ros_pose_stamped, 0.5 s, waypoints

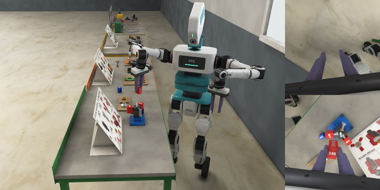R 520 -293 248, -10 -13 -99, 89 -46 -3, 28. L 459 240 149, 0 0 -100, -34 -94 0, 43. Base. Camera 2085 325 989, -85 -32 -43, -35 94 0
right_pose: {position: {x: 0.5205, y: -0.2932, z: 0.2477}, orientation: {x: 0.852, y: 0.517, z: -0.078, w: 0.031}}
right_gripper: {position: 0.0277}
left_pose: {position: {x: 0.4590, y: 0.2404, z: 0.1485}, orientation: {x: 0.985, y: -0.175, z: 0.002, w: 0.001}}
left_gripper: {position: 0.0427}
base: {forward: 0.0000, left: 0.0000, turn_left: 0.000}

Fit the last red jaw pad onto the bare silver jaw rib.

right_pose: {position: {x: 0.5867, y: -0.2466, z: 0.1791}, orientation: {x: 0.891, y: 0.445, z: -0.077, w: 0.036}}
right_gripper: {position: 0.0005}
left_pose: {position: {x: 0.4590, y: 0.2405, z: 0.1484}, orientation: {x: 0.985, y: -0.175, z: 0.002, w: 0.001}}
base: {forward: 0.0001, left: 0.0000, turn_left: 0.000}
